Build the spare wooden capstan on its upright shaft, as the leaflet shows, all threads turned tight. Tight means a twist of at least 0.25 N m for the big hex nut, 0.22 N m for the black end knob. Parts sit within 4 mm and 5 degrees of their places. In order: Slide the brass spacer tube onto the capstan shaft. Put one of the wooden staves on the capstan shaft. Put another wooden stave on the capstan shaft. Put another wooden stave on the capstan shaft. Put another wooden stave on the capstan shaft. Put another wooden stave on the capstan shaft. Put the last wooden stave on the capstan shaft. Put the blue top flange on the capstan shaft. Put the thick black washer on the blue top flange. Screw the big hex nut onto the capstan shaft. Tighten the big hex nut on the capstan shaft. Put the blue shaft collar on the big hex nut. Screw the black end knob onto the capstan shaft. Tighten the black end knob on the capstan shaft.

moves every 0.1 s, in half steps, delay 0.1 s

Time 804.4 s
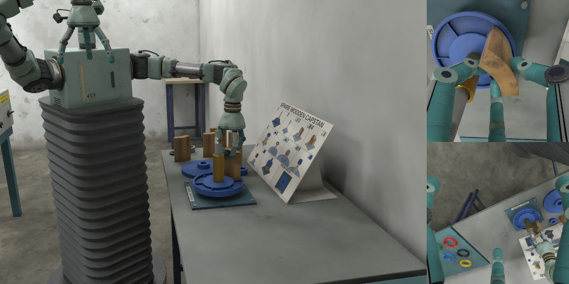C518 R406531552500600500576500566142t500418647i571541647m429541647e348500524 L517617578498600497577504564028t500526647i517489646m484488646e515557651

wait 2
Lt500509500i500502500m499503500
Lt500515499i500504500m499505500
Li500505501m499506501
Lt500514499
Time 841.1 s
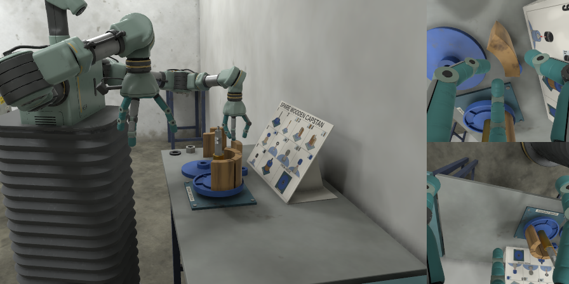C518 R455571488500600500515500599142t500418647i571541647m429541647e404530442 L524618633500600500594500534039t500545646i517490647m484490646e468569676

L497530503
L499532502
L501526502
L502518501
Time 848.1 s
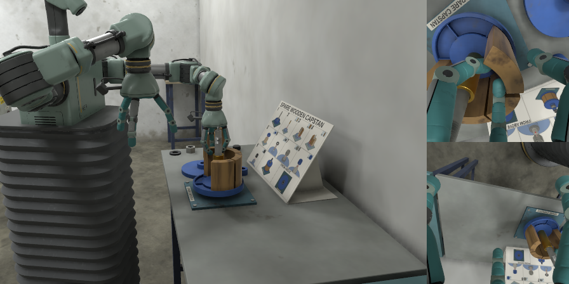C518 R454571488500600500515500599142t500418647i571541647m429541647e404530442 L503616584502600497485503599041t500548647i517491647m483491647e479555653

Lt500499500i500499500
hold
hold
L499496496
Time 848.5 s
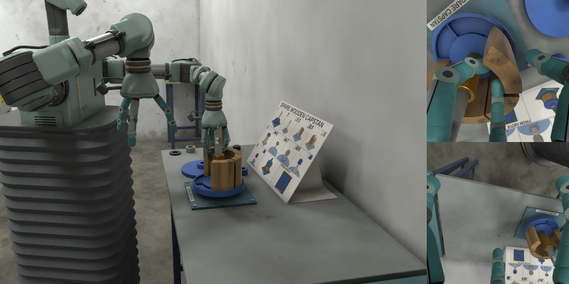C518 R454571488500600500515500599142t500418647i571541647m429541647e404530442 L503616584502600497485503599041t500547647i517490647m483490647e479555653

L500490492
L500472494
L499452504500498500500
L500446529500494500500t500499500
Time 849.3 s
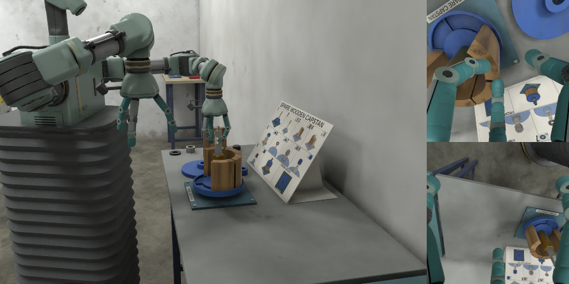C518 R454571488500600500515500599142t500418647i571541647m429541647e404530442 L504607595502600497468503595040t500546647i517490647m483490647e476548663

L506506621499412502500
L505508619499406504500
L505506619499404504500
L503508620501404504500
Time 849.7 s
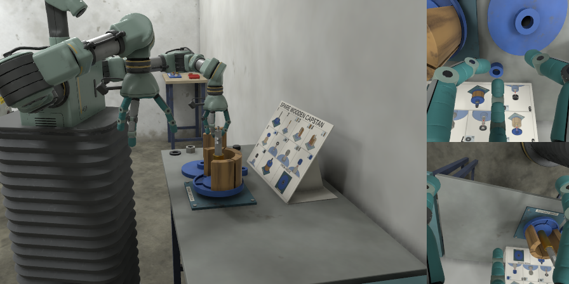C518 R454571488500600500515500599142t500418647i571541647m429541647e404530443 L505608616501600497423503563040t500545647i517490647m483490647e468545679

L504508622501404502500
L504508622501404502500
L504508622501404502500
L503508620501404504500
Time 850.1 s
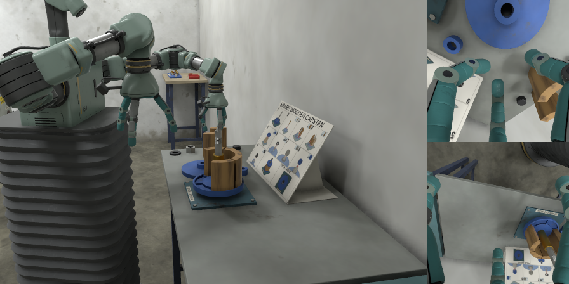C518 R454571488500600500515500599142t500418647i571541647m429541647e404530443 L506610638501600498400501509040t500545647i517490647m483490647e459544692

L505508619501404502500
L505508619501404502500
L505508619501404502500
L503508620501404502500
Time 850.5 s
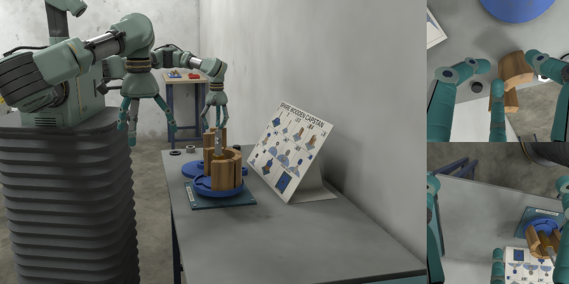C518 R455571488500600500515500599142t500418647i571541647m429541647e404530443 L507612659500600498412500452040t500545647i517490647m483490647e450544701

L503508620502404501500
L503508618502404501500
L504508615502406501500
L504508607502408499500
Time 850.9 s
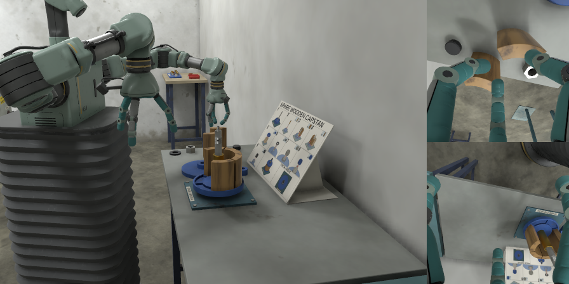C518 R454570488500600500515500599142t500418647i571541647m429541647e404530443 L508614680500600499454499411040t500545647i517490647m483490647e443545707

L504510594502414499500
L502514566502428499500
L499518540502444499500
L497514518502466499500
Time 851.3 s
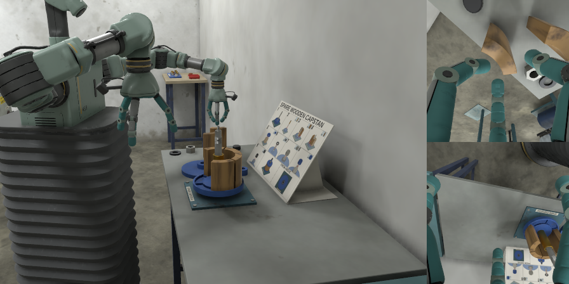C518 R455570488500600500515500599142t500418647i571541647m429541647e404530443 L509617694500600500499500400040t500545647i517490647m483490647e441546709

hold
hold
L498498499
hold
hold
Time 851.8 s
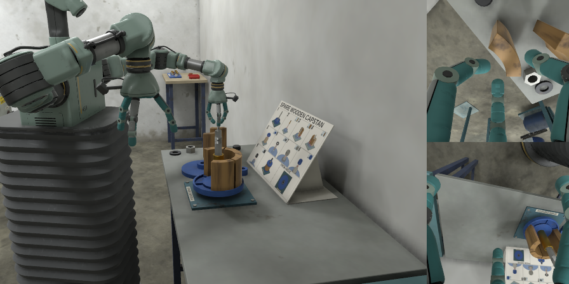C518 R455570488500600500515500599142t500418647i571541647m429541647e404530443 L509618695500600500506500400040t500545647i517490647m483490647e441546709

hold
L499496496
hold
hold
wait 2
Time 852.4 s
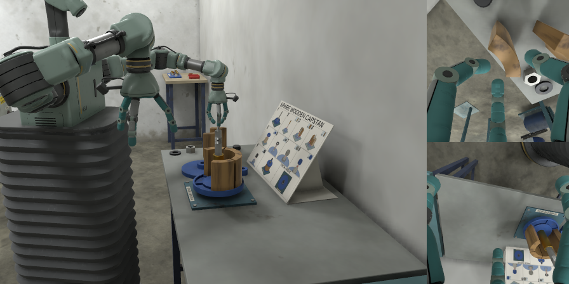C518 R455570488500600500515500599142t500418647i571541647m429541647e404530443 L509618695500600500506500400040t500545647i517490647m483490647e441546709

L498508499
L498520499498502501500
L498530499
L497530497
L497524497
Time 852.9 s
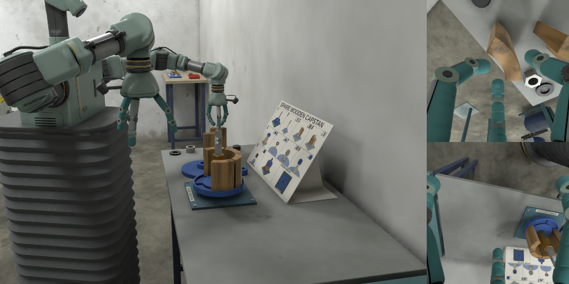C518 R455570488500600500515500599142t500418647i571541647m429541647e404530443 L509622694500600499505499400040t500545647i517490647m483490647e442548708

L498518494
L498510494
L498506492
hold
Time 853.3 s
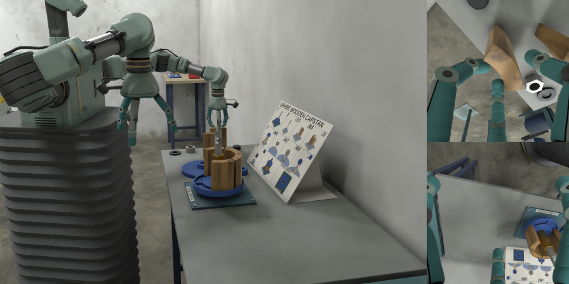C518 R455570488500600500515500599142t500418647i571541647m429541647e404530443 L509626694500600499505499400040t500545647i517490647m483490647e442549708

hold
hold
Lt500489500
Lt500485501
Lt500485500
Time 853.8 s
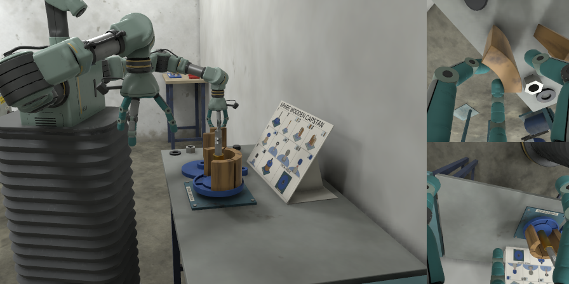C518 R455570488500600500515500599142t500418647i571541647m429541647e404530443 L509626693500600499505499400037t500541647i517490647m483490647e442549708

Lt500487500
hold
Lt500488499m500501500
Lt500485496i499503499m500503499
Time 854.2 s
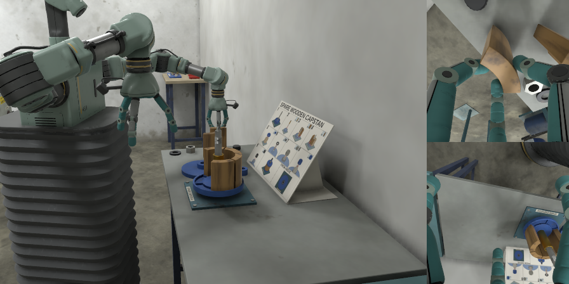C518 R455570488500600500515500599142t500418647i571541647m429541647e404530443 L509626693500600499505499400030t500529648i517489647m483489647e442549708

Lt500483495i499505499m500505499
Lt500483492i499508498m500508498
Lt500483492i499512498m500511498
Lt500484491i499515497m500514497
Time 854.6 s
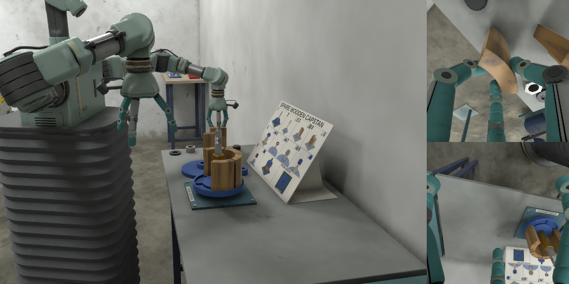C518 R455570488500600500515500599142t500418647i571541647m429541647e404530443 L509626693500600499505499400028t500525647i516487647m483487647e442549708

hold
hold
L498472499500502500500
L498444499500508500500
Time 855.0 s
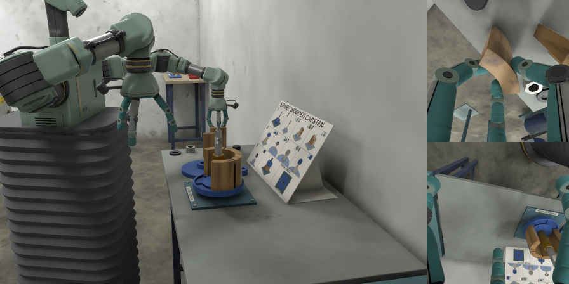C518 R455570488500600500515500599142t500418647i571541647m429541647e404530443 L509626693500600499505499400028t500527647i516489647m483490647e442549708

L498406494500518500500
L495382491502530499500
L492370473502542499500
L487372456500550500500
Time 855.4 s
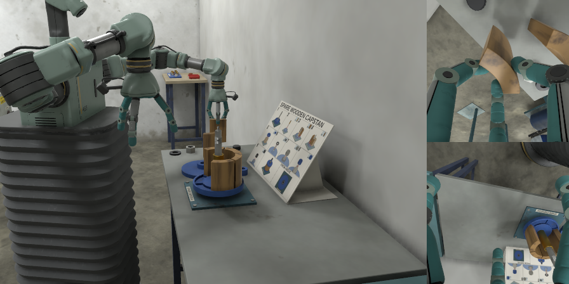C518 R455570488500600500515500599142t500418647i571541647m429541647e404530443 L509610692500600500493500400028t500527647i516489647m483490647e440543709

L482392430500554500500
L476418411500556500500
L472450389500556500500
L468474376500556500500
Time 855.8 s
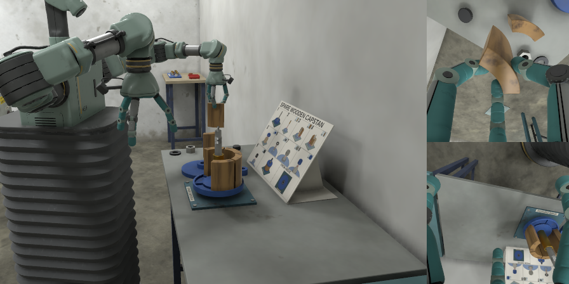C518 R455570488500600500515500599142t500418647i571541647m429541647e404530443 L506593680501600500461500408028t500527647i516489647m483490647e441537707

L465496366500556500500
L464508362500556500500
L464516361500556500500
L462520361500554500500
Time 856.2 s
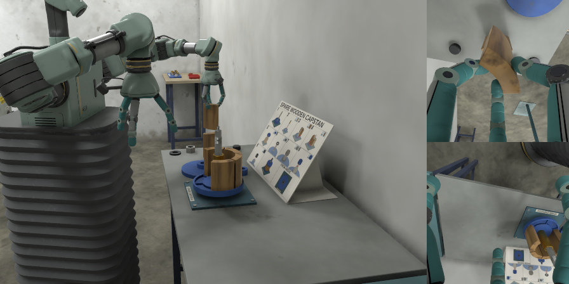C518 R455571488500600500515500599142t500418647i571541647m429541647e404530443 L501592656501600501432501427028t500527647i516489647m483490647e448535702

L462520361500556500500
L462520363500556500500
L464518362500556500500
L464518362500556500500
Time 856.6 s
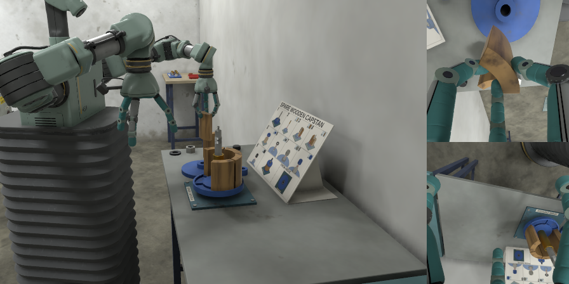C518 R455571488500600500515500599142t500418647i571541647m429541647e404530443 L494597632501600501411501454028t500527647i516489647m483490647e459534690

L464518362500556500500
L462520363500556500500
L464518362500556500500
L464520362500556500500
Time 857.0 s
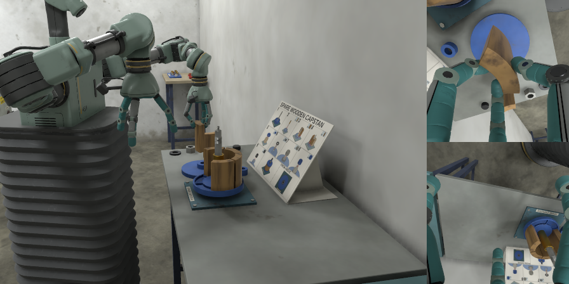C518 R455571488500600500515500599142t500418647i571541647m429541647e404530443 L489600607501600502401502487028t500527647i516489647m483490647e471535672

L469520365500554500500
L477522371500552500500
L499524394498548501500
L520526419498542501500e521548421
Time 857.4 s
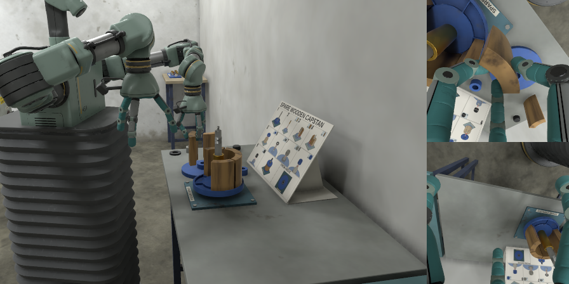C518 R454571488500600500515500599142t500418647i571541647m429541647e404530443 L484605583502600502402501521028t500527647i516489647m483490647e478538650

L536532452498530501500e513554452
L536536475500518500500e509550466
L525526493
hold
